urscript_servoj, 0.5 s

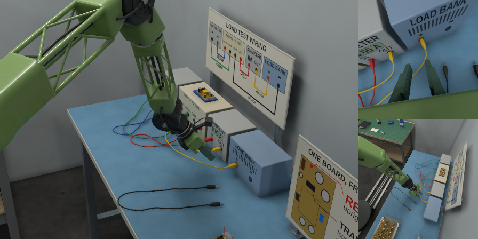R joints 2 68 92 68 -28 149, 1028 -141 78, 45 -45 -77, -69 -72 1, 31. Torso joints 883. Base. Camera -228 -719 1015, 75 42 -50, 50 -87 2
servoj([0.0386, 1.1841, 1.6049, 1.1821, -0.4812, 2.5933])
rq_move(179)
set_torso([0.883])
set_base([0.000, 0.000, 0.0000])

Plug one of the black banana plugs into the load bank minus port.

servoj([0.0765, 1.1501, 1.8211, 1.0828, -0.5828, 2.8277])
